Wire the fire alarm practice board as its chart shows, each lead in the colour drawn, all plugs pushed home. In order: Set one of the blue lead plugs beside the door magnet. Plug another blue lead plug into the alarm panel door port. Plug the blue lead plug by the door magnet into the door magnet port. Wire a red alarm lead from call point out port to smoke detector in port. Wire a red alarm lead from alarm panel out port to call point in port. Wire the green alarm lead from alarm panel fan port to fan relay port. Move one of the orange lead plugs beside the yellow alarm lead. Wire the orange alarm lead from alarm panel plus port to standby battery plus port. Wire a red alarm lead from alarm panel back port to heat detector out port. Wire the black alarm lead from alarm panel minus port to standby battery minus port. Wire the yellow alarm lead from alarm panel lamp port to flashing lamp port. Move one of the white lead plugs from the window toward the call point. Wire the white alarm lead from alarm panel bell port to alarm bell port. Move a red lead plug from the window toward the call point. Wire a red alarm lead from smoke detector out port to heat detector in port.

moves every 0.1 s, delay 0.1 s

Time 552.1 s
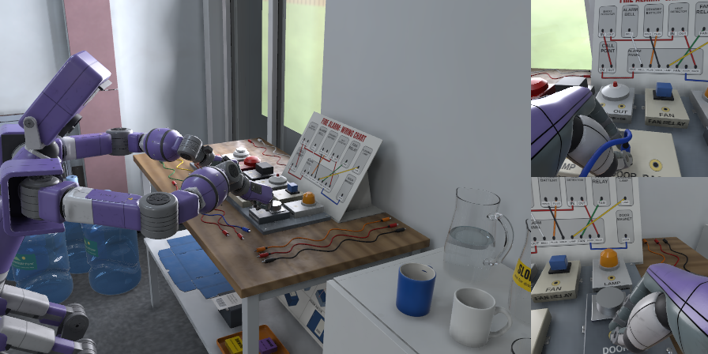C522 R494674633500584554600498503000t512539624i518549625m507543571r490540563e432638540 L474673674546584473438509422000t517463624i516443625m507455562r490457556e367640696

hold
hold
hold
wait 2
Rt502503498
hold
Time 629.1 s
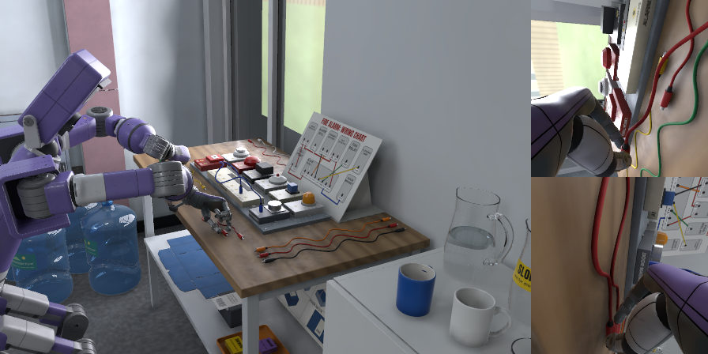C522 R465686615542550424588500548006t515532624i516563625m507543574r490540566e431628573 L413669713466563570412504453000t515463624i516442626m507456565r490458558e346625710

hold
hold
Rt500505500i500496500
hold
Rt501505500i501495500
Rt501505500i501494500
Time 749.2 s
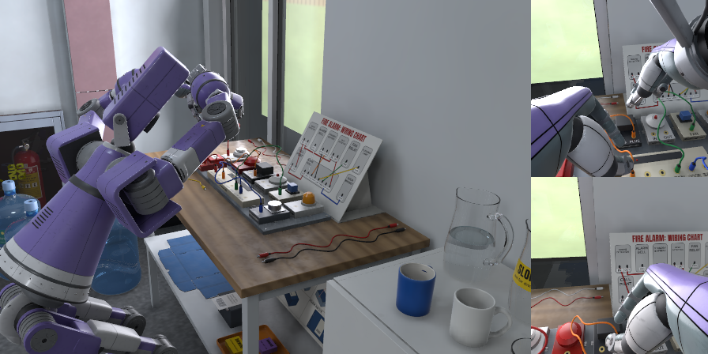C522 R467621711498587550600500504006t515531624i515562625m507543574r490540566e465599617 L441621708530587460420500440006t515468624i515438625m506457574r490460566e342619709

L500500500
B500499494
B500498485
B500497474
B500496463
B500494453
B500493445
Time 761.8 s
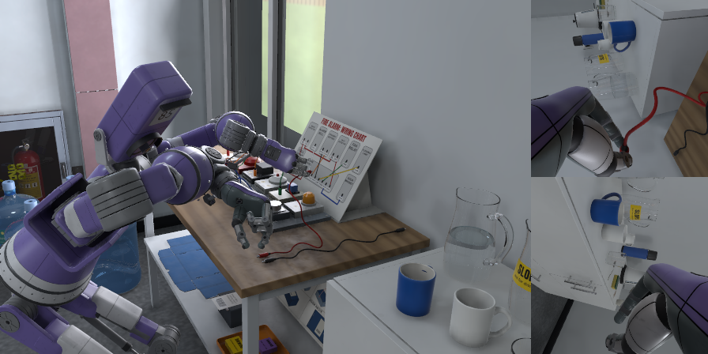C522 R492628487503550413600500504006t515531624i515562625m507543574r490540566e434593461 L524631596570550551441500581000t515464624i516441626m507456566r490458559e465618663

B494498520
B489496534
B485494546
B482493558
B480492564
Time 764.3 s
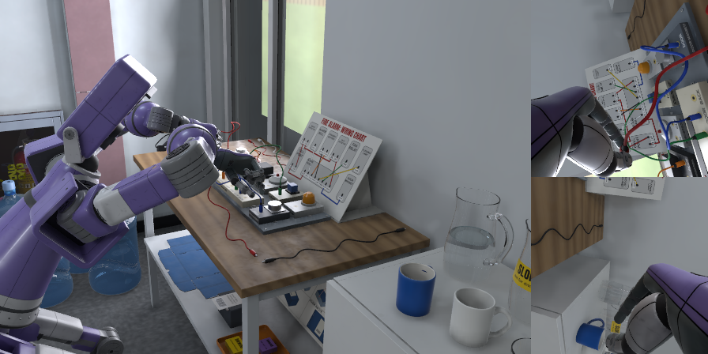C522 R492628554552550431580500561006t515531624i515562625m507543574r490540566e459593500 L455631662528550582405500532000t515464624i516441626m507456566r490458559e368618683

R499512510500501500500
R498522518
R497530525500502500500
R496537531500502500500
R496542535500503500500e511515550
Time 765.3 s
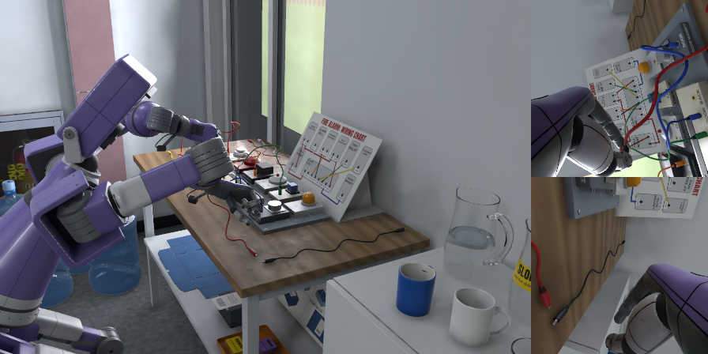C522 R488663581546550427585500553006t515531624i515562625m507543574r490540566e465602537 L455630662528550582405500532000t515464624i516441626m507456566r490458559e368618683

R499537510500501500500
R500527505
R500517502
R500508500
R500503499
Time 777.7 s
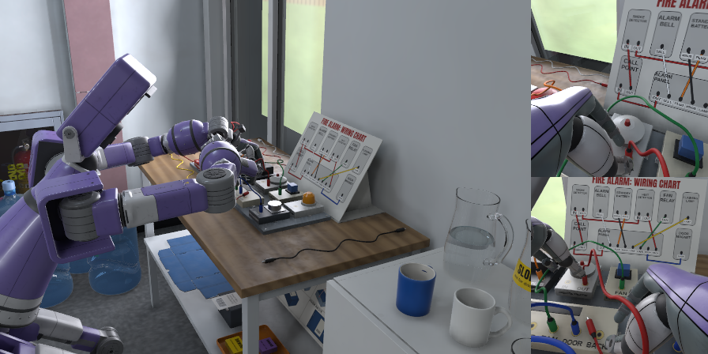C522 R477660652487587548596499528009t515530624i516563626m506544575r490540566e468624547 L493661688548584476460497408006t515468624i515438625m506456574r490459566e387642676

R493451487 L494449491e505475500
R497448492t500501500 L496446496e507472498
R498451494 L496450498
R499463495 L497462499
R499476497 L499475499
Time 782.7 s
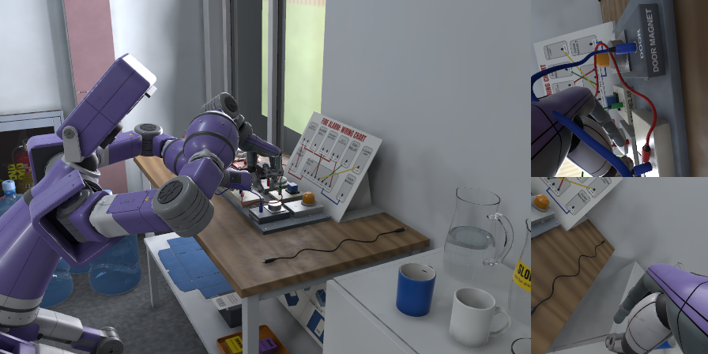C522 R498623550511597477589500545007t515532624i516562626m506544575r490540566e458606483 L477669660502551586400500502006t515469624i515438626m506456575r490459566e398630670

hold
hold
L500502501
L500504502
L500506503501500500500
L500506503e500499500
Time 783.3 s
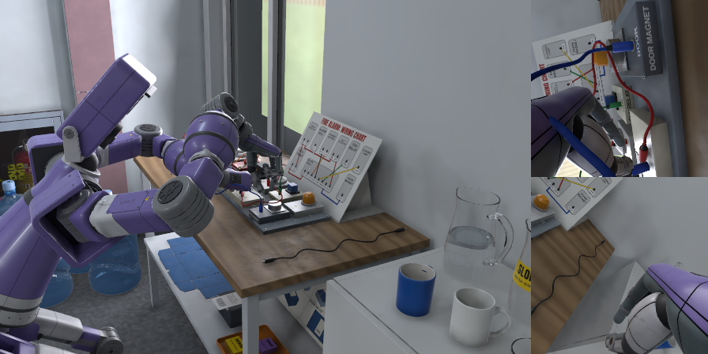C522 R498623550511597477589500545007t515532624i516562626m506544575r490540566e458606483 L477670661502551586400500502006t515469624i515438626m506456575r490459566e398631670

L500506502
L500505502
L500505502
L500505503
L500505503
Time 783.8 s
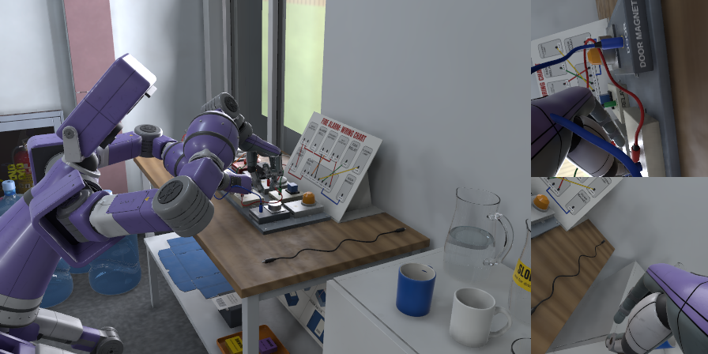C522 R498623550511597477589500545007t515532624i516562626m506544575r490540566e458606483 L477673662502551586400500502006t515469624i515438626m506456575r490459566e398631671

L500505503501500500500
L501505502
L501505502
L500505502
L500504502
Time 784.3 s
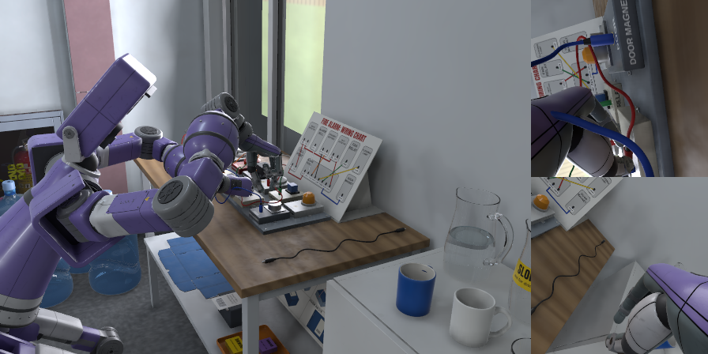C522 R498623550511597477589500545007t515532624i516562626m506544575r490540566e458606483 L478676664502550587400500502006t515469624i515438626m506456575r490459566e397633671

L500503502
hold
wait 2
Lt500496500i501506500
Lt500495500
Lt500495500i501507499
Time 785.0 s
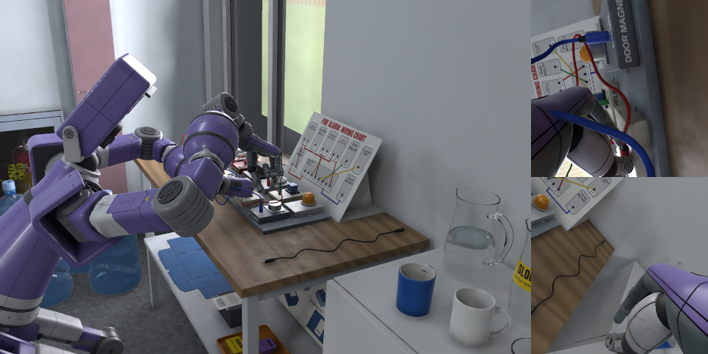C522 R498623550511597477589500545007t515532624i516562626m506544575r490540566e458606483 L478677664502550587400500502005t515468624i516439626m506456575r490459566e397633671

Lt500499500i500504499
Lt501495498i501508497m500500499
Lt501493497i501509497m500500497r500500497
Lt501494498i501506498
Lm500500497r500500497
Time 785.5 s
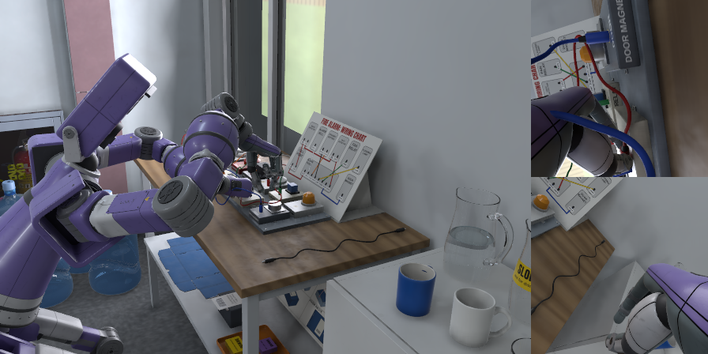C522 R498623550511597477589500545007t515532624i516562626m506544575r490540566e458606483 L478677664502550587400500502001t515466624i516443626m506456574r490459566e397633671

Lm500500497r500500497
Lm500500497
hold
L500499499t501492498i501508498m500500497r500499498
L500495499t501491497m500500497r500499498
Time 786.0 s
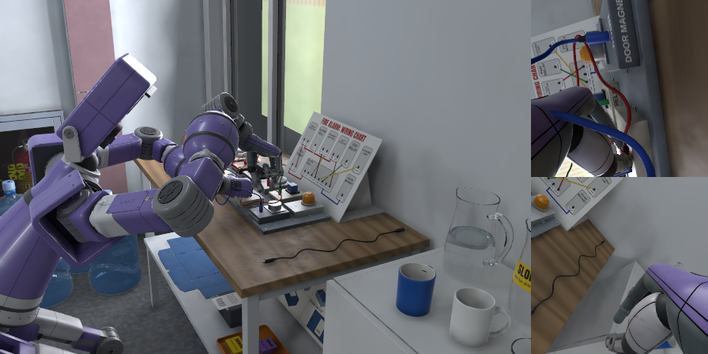C522 R498623550511597477589500545007t515532624i516562626m506544575r490540566e458606483 L478677664502550587400500502001t515466624i516443626m506456569r490459560e397633671

L500488499i502509497m500500497r500499498
L500479498499500500500m500500497r500499498
L500473498497500500500r500499498
L500472499493500500500m500499498e494483504
L501475501489500500500
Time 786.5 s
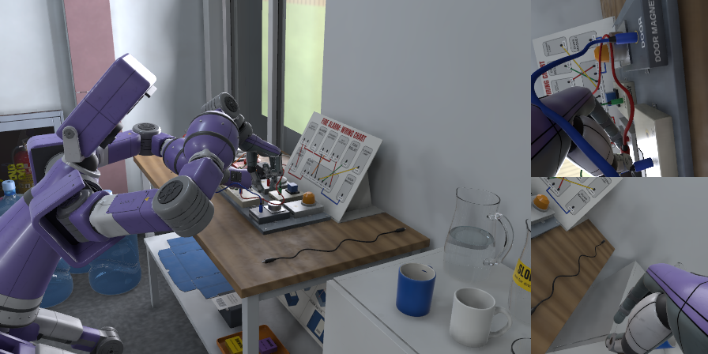C522 R498623550511597477589500545007t515532624i516562626m506544575r490540566e458606483 L478668663502553585400500503001t515465624i517443626m506456564r490457557e396630671

L501479502485500501500t501491498i501509497
L501485503481500501500r500500499
L501487504480500501500i501508497
L501487505480500501500
L501487505480500501500
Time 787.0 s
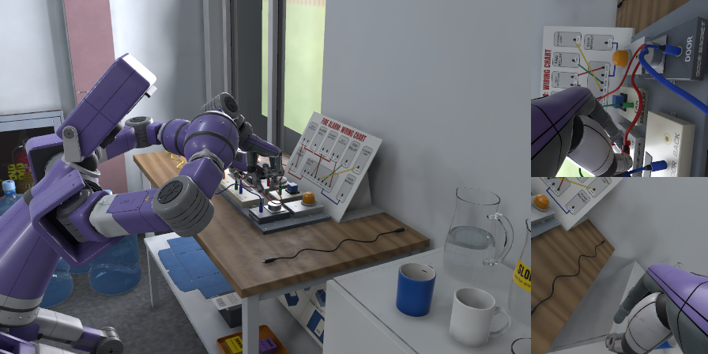C522 R498623550511597477589500545007t515532624i516562626m506544575r490540566e458606483 L478659664501576565400499503001t515465624i517443626m506455563r490457556e391625675

L501488504480501500500
L502488504479501500500
L502489505480500501500e494497503
L502489505480500501500e493497503
L501490504481500500500
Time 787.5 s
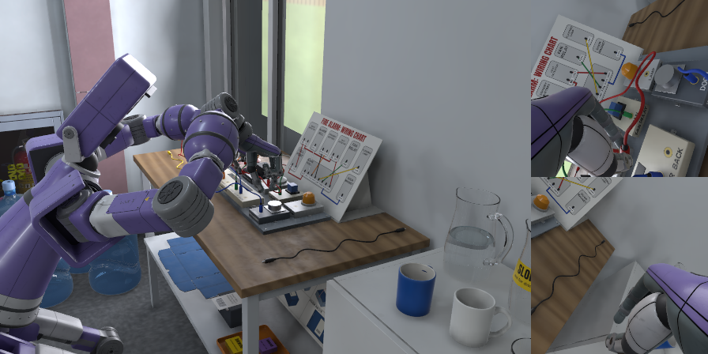C522 R498623550511597477589500545007t515532624i516562626m506544575r490540566e458606483 L479654665500593536400499504001t515465624i517443626m506455563r490457556e387624677

L501493505481500500500
L502496505481500501500
L503498505482501501500
L503498504483501500500
L503499504483500500500
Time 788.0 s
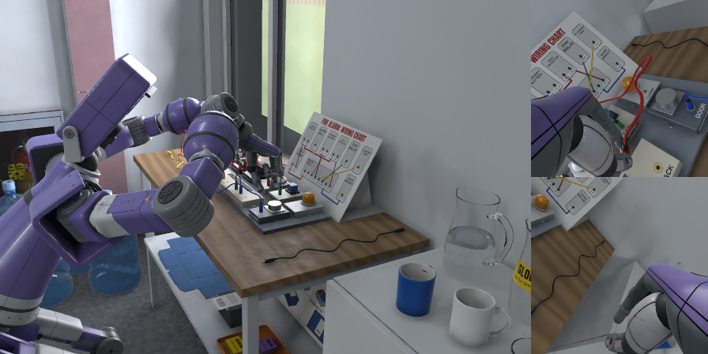C522 R498623550511597477589500545007t515532624i516562626m506544575r490540566e458606483 L480651666499600498400499505001t515465624i517443626m506455563r490457556e386625678

L503500504482500501500
L503500504482500501500
L503500504482500501500
L503500504483500500500
L503504504484500500500
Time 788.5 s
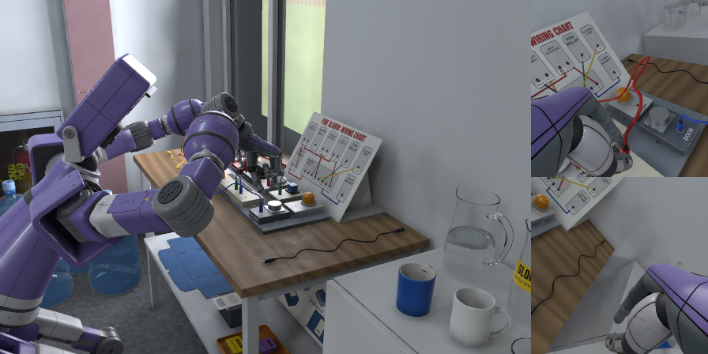C522 R498623550511597477589500545007t515532624i516562626m506544575r490540566e458606483 L481650667498594466400500505001t515465624i517443626m506455563r490457556e389629676

L502511503488500501500
L501519502492500501500
L501525501495500500500
L501525500e497511501
L500519500e497505502
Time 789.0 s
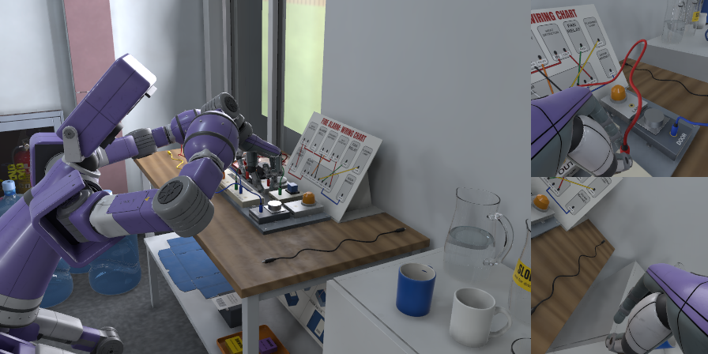C522 R498623550511597477589500545007t515532624i516562626m506544575r490540566e458606483 L482659667497586450400500505001t515465624i517443626m506455563r490457556e391635675

L500511500e498503501
hold
L500501500
hold
hold
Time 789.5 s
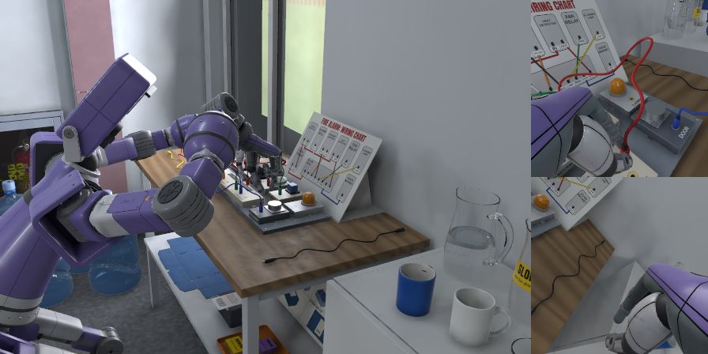C522 R498623550511597477589500545007t515532624i516562626m506544575r490540566e458606483 L482663667498587450400500505001t515465624i517443626m506455563r490457556e390637675

hold
hold
hold
L498506498499500500500
L496512496498500500500t502491497i501509497
L496515495498500500500
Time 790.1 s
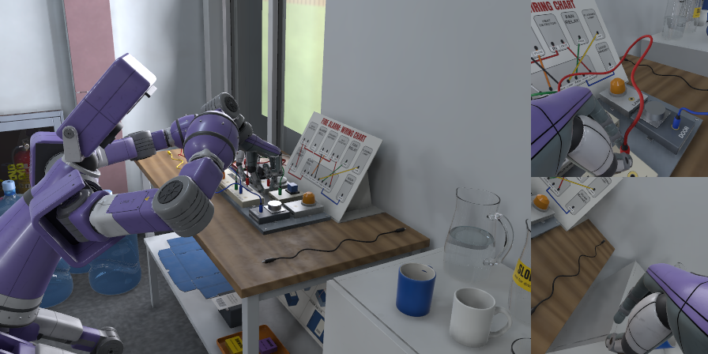C522 R498623550511597477589500545007t515532624i516562626m506544575r490540566e458606483 L482663667498587450400500505001t515465624i517443626m506455563r490457556e389638676

L497515495t500492498i501511497m500500499
L498513497499500500500
L499511499
L500507500t501490497i502511496
L500506500
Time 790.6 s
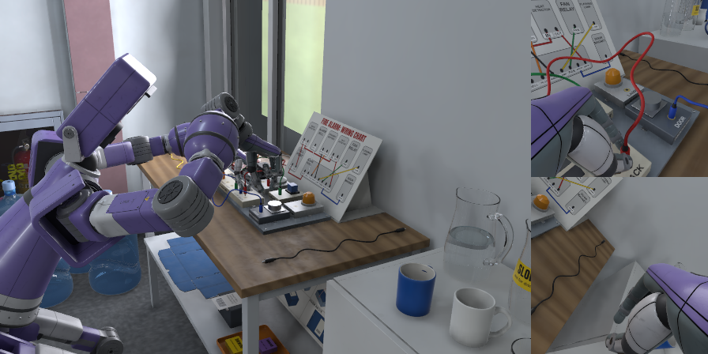C522 R498623550511597477589500545007t515532624i516562626m506544575r490540566e458606483 L481671665498585448400500505001t515466625i516444626m506455562r490457556e387642676

L500504500
L500504500
L500505500t501487496i502513495
L500505500t501485496i502514495
Lt501483495i503516494
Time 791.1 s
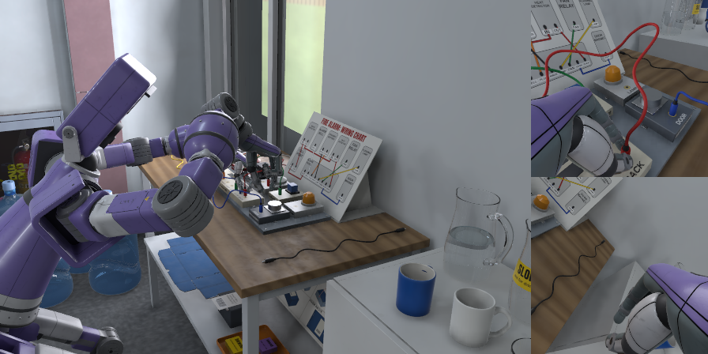C522 R498623550511597477589500545007t515532624i516562626m506544575r490540566e458606483 L481673665498585448400501505001t516466625i516445626m506455562r490457556e387643676

Lt501481494i503518493
Lt501480492i503520491
L500504500t501479492i504522491
hold
L500503500
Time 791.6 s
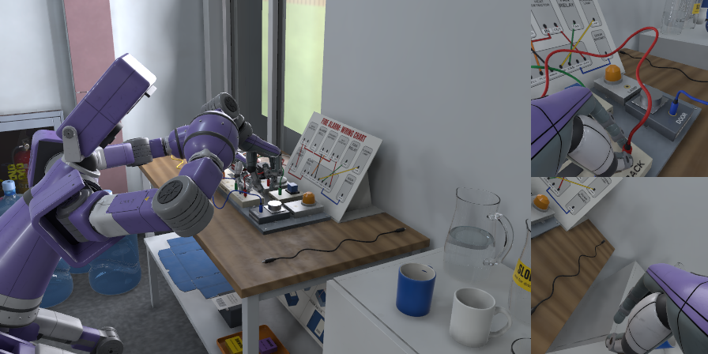C522 R498623550511597477589500545007t515532624i516562626m506544575r490540566e458606483 L481673665498585448400501505000t516465624i520445626m506455562r490457556e387643676

hold
hold
hold
hold
hold
L500506501497500501500t502477491i504524489
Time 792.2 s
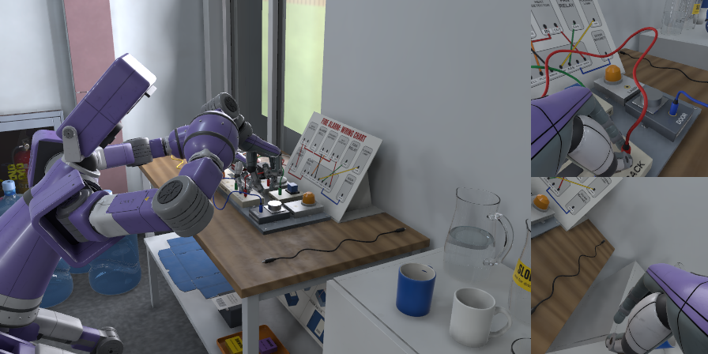C522 R498623550511597477589500545007t515532624i516562626m506544575r490540566e458606483 L481673665498585448400501505000t516464624i517444626m506455562r490457556e387643676

L500508502495500501500t502475490i504526488
L499509502
L499511501
L499512500500501501500
L500513499
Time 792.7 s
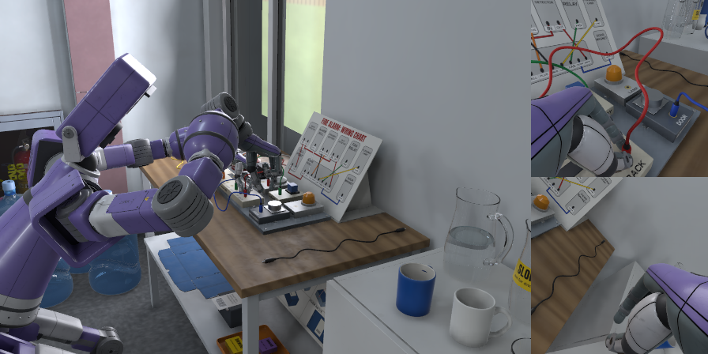C522 R498623550511597477589500545007t515532624i516562626m506544575r490540566e458606483 L481674666498583444400501505000t516464624i517445626m506455562r490457556e388644675

hold
L499511499500500501500
L499504499
L499500500
hold
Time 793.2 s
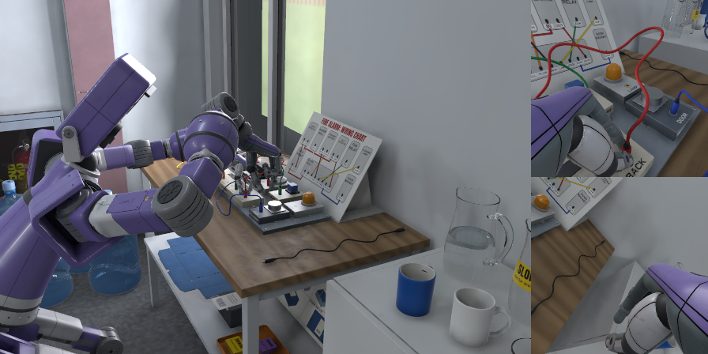C522 R498623550511597477589500545007t515532624i516562626m506544575r490540566e458606483 L481675666498582443400501505000t516464624i517445626m506455562r490457556e388645675

hold
hold
L500501500
hold
hold
L500499500t501477491i503524489m500501501r500500501
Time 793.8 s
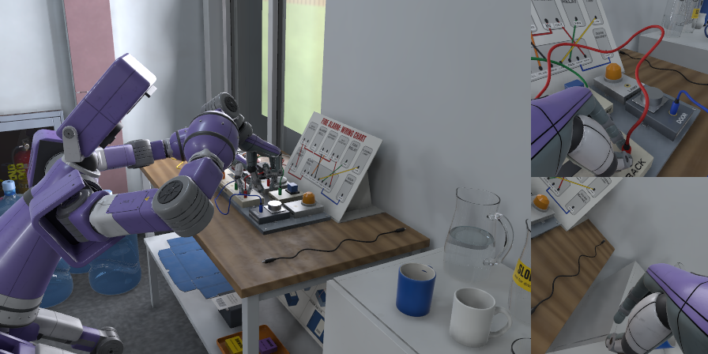C522 R498623550511597477589500545007t515532624i516562626m506544575r490540566e458606483 L481674666497582443400501505000t516464624i517444626m506455562r490457556e388645675

L500496501t500488496i501512495m500501505r500501504
L500488506t499500499i499498498m500501508r500501505
L501478511t500504500i499494499m500501509r500503507
L501466513t501505500i499493499r500502507
L500462510t500505501i499494501
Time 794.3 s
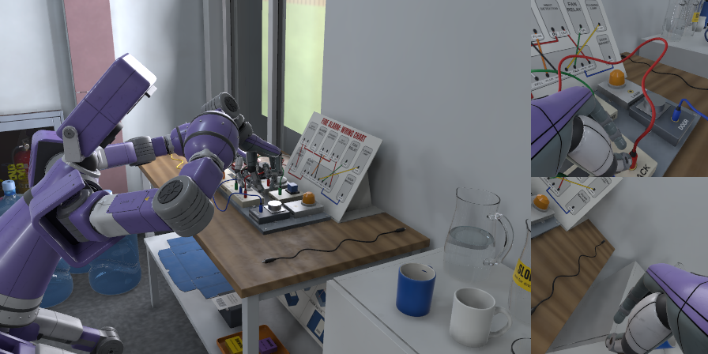C522 R498623550511597477589500545007t515532624i516562626m506544575r490540566e458606483 L481668669497582443400501505002t515466624i516441625m506457572r490460563e389642675

L501454508m500500502
L501451507e510468495
L501445506i500501500
L500444506t500499500i500501500
L500452505
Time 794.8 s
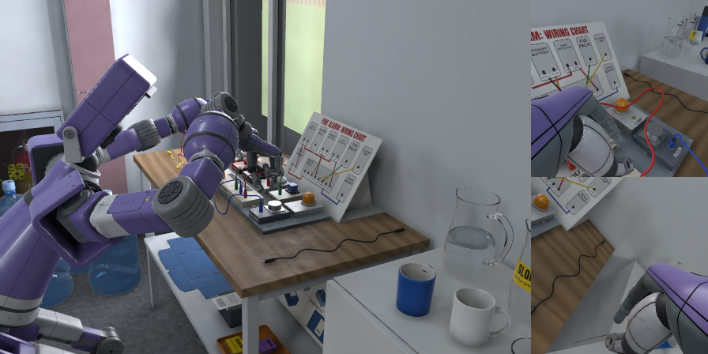C522 R498623550511597477589500545007t515532624i516562626m506544575r490540566e458607483 L481642673497582443400501506007t515469625i516438625m506457574r490460566e395627672

L500463504
L500480502
L500494501
hold
hold
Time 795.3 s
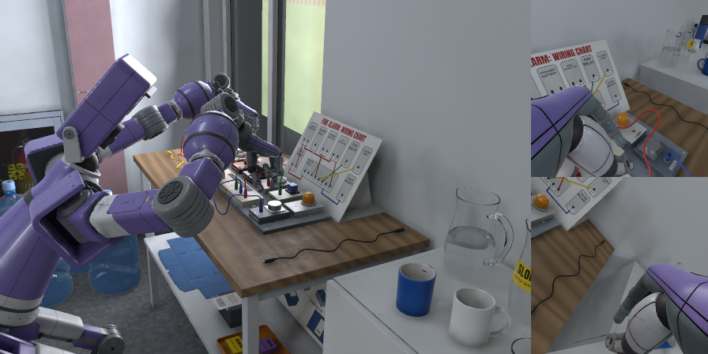C522 R498623550511597477589500545007t515532624i516562626m506544575r490540566e458607483 L481629675497582443400500506006t515468625i516438626m506457574r490460566e402614665

B500500499
B503500493
B507499481
B513498467
L502501499 B518496454
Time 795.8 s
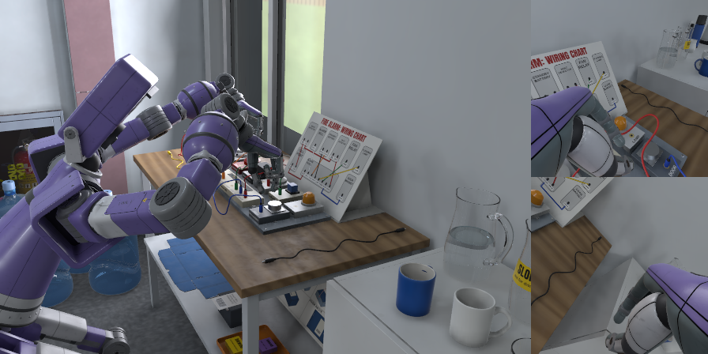C522 R499622545511597476591500541007t515532624i516562626m506544575r490540566e457607481 L487629671495582443400501509006t515468625i516438626m506457574r490460566e406614664

B522495444
B525495435
B527495429
B528494425
B528493425
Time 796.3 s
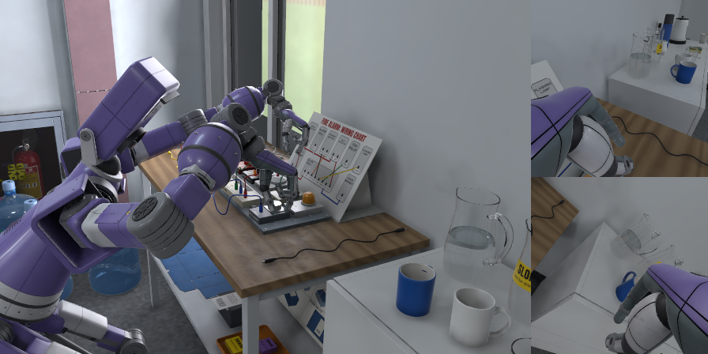C522 R506623518506597475598500522007t515532624i516562626m506544575r490540566e451607462 L519629643484582446404500529006t515468625i516438626m506457574r490460566e440614652

B528493426
B527494430
B524495437
B520496447
B515497458
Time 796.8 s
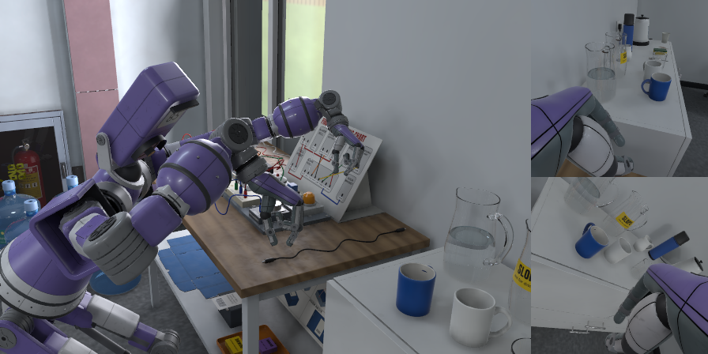C522 R506623478498597474600500494007t515532624i516562626m506544575r490540566e438607442 L554629594469582453417500555006t515468625i516438626m506457574r490460566e478614627

B511498471
B506499484
hold
hold
hold
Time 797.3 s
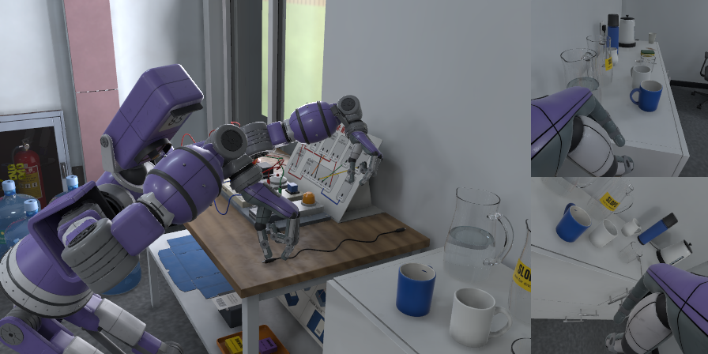C522 R503623468496597475599500486007t515532624i516562626m506544575r490540566e431607435 L560629580465582455421500561006t515468625i516438626m506457574r490460566e489614616

hold
hold
R500500501498500500500 L501504502503501497500
R499499502496499500500 L502507505506502493500
R498498503493498500500 L503512509508503489500
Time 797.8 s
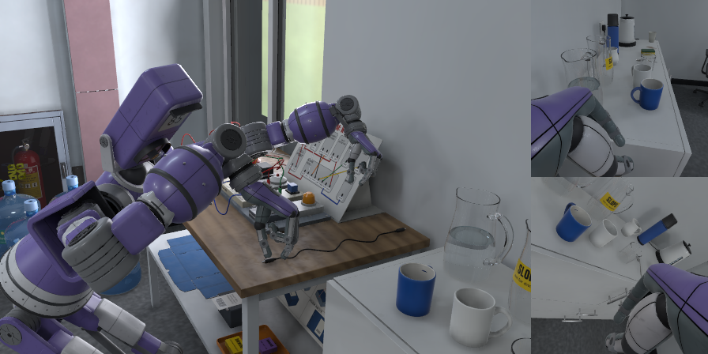C522 R503623468496596473599500486007t515532624i516562626m506544575r490540566e432606436 L560630580467584457421501562006t515468625i516438626m506457574r490460566e489614618

R498498503491498501500 L504516510510504486500
R498498504491498501500 L504517511512504485500
R498498504491498501500 L504517511512504485500
R498498503491498500500 L504517510512504485500
R498499503490498500500 L504518511512504485500
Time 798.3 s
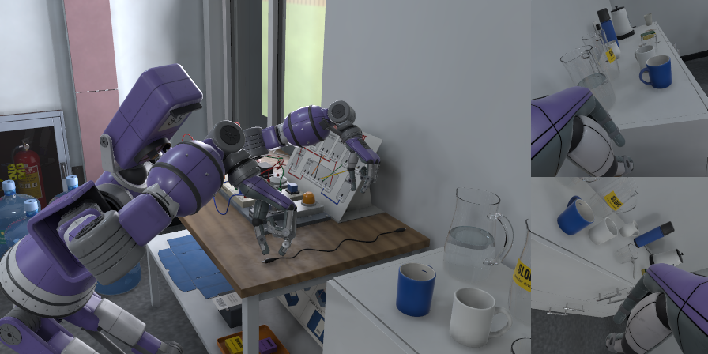C522 R502621469497591458599499490007t515532624i516562626m506544575r490540566e434604438 L563639587489597478427507568006t515468625i516438626m506457575r490460566e486621629

R498499503490498501500 L504518511512504485500
R498499503491498501500 L504517511512504485500
R498500504491498500500 L503515510512505484500
R498501504490498500500 L503511510512505485500
R498503503490499501500 L503507510512504485500e490502516
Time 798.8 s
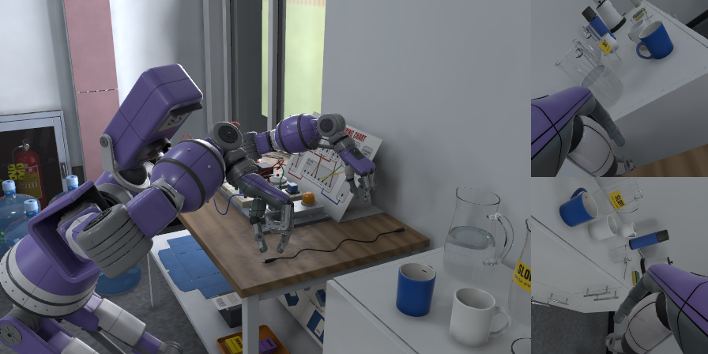C522 R501621470498582443600498494007t515532624i516562626m506544575r490540566e437602440 L566648593516599500436511576006t515468625i516438626m506457575r490460566e482627639

R498505503491498501500 L503503509512504485500
R498506503491498501500e502495503 L503501509512504485500
R498506503491498500500e503496504 L503501508512504485500
R498506503491498500500e505499504 L503501509512505484500
R498507503492498501500e505499504 L503503509512505485500
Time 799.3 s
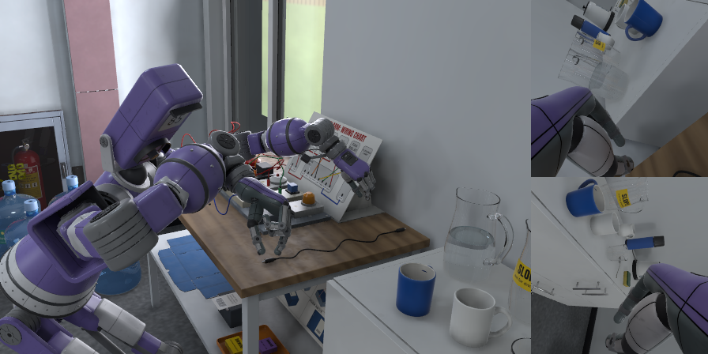C522 R500623471500571429600498498007t515532624i516562626m506544575r490540566e439600442 L569649599544588519445509583006t515468625i516438626m506457575r490460566e476628647

R498506503492499501500 L508506511512504486500
R499506503492499500500 L515511513511503486500
R499507502493499500500 L525519515510504486500
R499507502494499501500 L533526517510504488500
R499506502495499501500 L537530519510503488500
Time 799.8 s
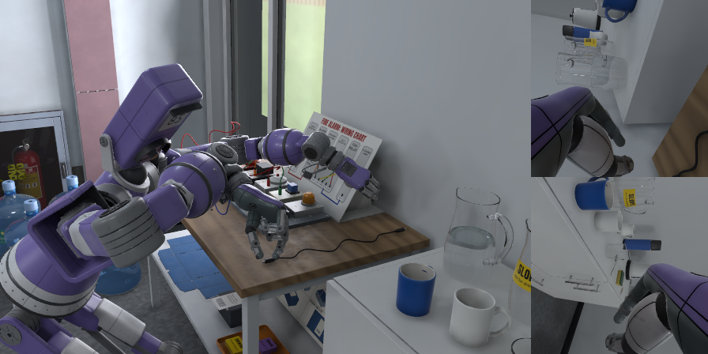C522 R499626472501560420600499500007t515532624i516562626m506544575r490540566e441600444 L578654606566568531453505588006t515468625i516438626m506457575r490460566e473633650

R499506501495499500500 L537530519509503488500
R499505501495499500500 L533529517508503490500
R499504501496499500500 L529529515506502492500
R499503501497499501500e500496502 L524530512503501495500
R499501501497499501500e500495503 L518529509
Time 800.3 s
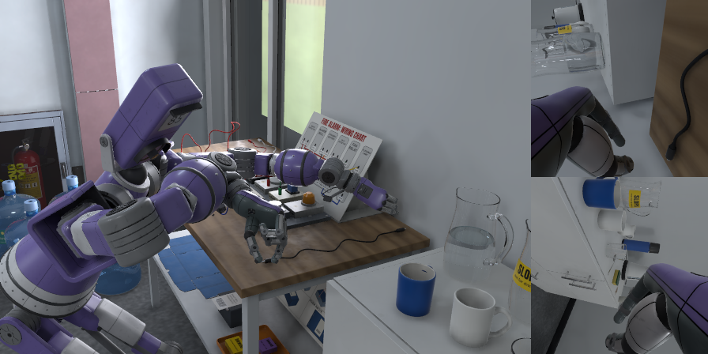C522 R499628473502553415600500502007t515532624i516562626m506544575r490540566e443601445 L596669616578551536458500591006t515468625i516438626m506457575r490460566e479641643

R499500501e499494503 L513524506
R500501501498500500500e501497502 L509517505
L505509503
R500500500 L502503501
hold
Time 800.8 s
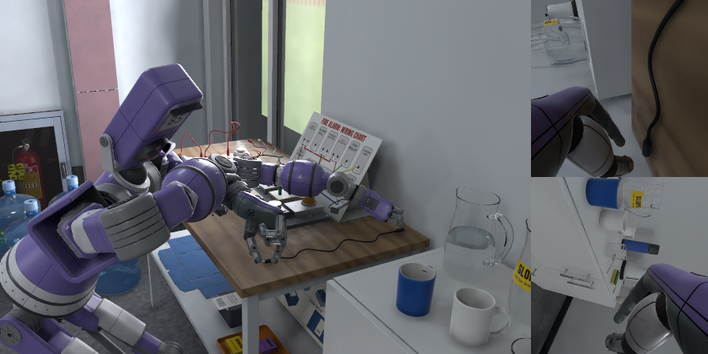C522 R498629473502550413600500503007t515532624i516562626m506544575r490540566e443599446 L601679618579550536458500591006t515468625i516438626m506457575r490460566e482645635

hold
hold
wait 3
L500503500
L500507500
L500512500
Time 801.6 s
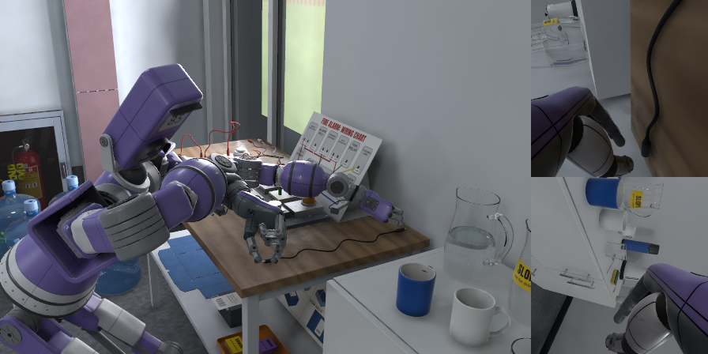C522 R498628473502550413600500503007t515532624i516562626m506544575r490540566e443599446 L601679618579550536458500591006t515468625i516438626m506457575r490460566e482646635

L501515500
L501515500
L500512500
L500507501
L500504500
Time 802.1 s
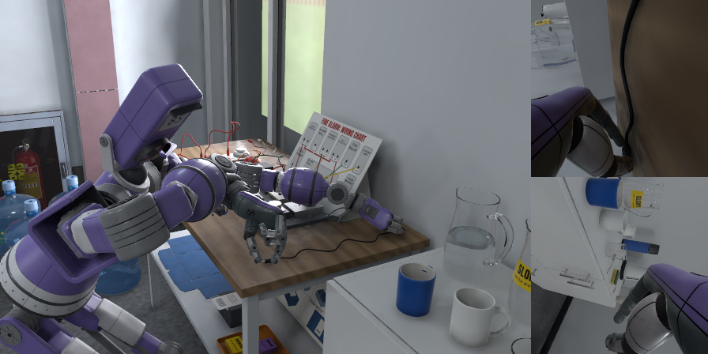C522 R498628473502550413600500503007t515532624i516562626m506544575r490540566e443599446 L601686618579550536458500591006t515468625i516438626m506457575r490460566e483649633

hold
L500501500
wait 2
Lt500494500i500505500
hold
L500501500t501494500i501506500
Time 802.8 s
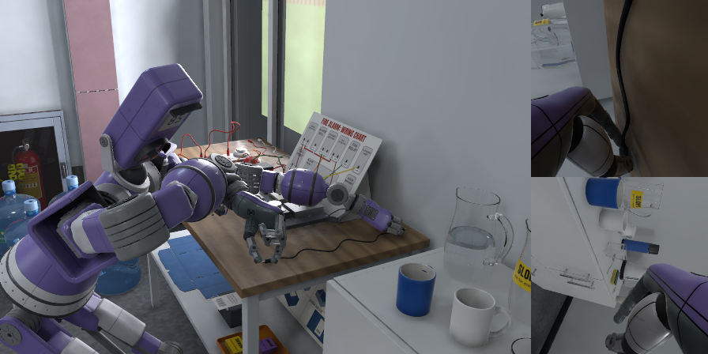C522 R498628473502550413600500503007t515532624i516562626m506544575r490540566e443599446 L601687618579550536458500591005t515467625i515439626m506457575r490460566e483650632

Lt501498499i501503499
Lt501494498i501507498m500500499r500499499
Lt501489496i502511496m500500497r500500497
Lt501488496i502513495
Lm500500497r500500497
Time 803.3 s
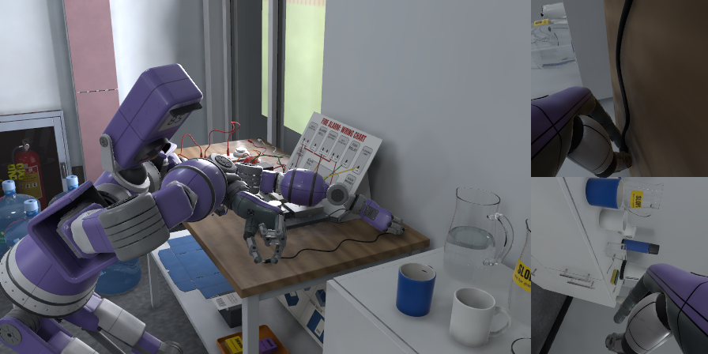C522 R498628473502550413600500503007t515532624i516562626m506544575r490540566e443599446 L602687618579550536458500591000t515464624i516441626m506456573r490460565e483650632

Lm500500497r500500497
Lm500500497r500500497
Lm500500497r500500497
hold
Lm500500497r500499497
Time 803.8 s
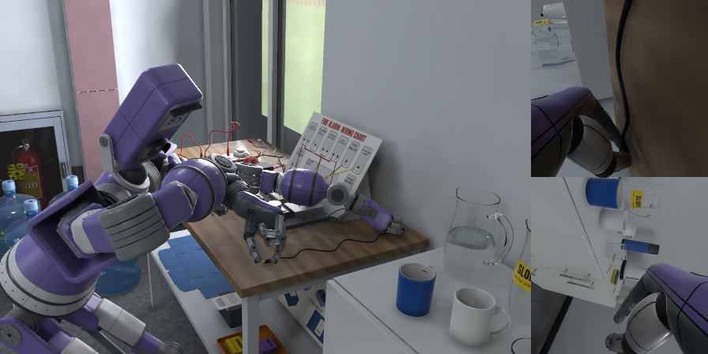C522 R498628473502550413600500503007t515532624i516562626m506544575r490540566e443599446 L602687618579550536458500591000t515463624i516441625m507456568r490460560e483650632

L499497499
L497491498m500500497r500499498
L493480496t502490497i502511497m500500497r500499499
L487469494t501494498i501507498m500499498r500498499e493481523
L482462490t501495499i501506499m500499500r500499501e490480525
